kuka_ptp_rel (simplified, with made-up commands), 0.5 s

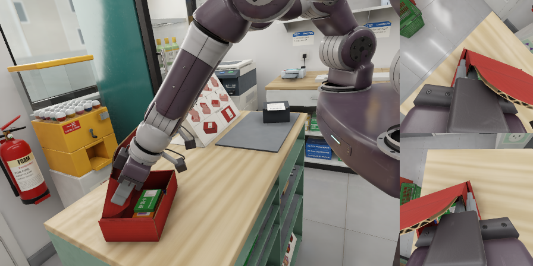R joints -19 32 49 57 -72 11 92, 629 -33 117, 63 2 -78, -5 -100 -7, 6. L joints -8 23 59 59 -78 11 97, 616 151 120, 61 9 -79, 23 -97 6, 6. Torso joints 786. Base. Camera 304 557 432, 23 -90 -37, -97 -19 -14

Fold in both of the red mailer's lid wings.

R: PTP_REL {A1 -1.40, A2 -7.94, A3 26.39, A4 -16.49, A5 -51.61, A6 6.27, A7 51.81}
R: GRIP(3.4)
L: PTP_REL {A1 -1.73, A2 -10.19, A3 32.56, A4 -22.32, A5 -48.53, A6 7.29, A7 49.05}
L: GRIP(0.0)
SET_torso({t1 -2.4})
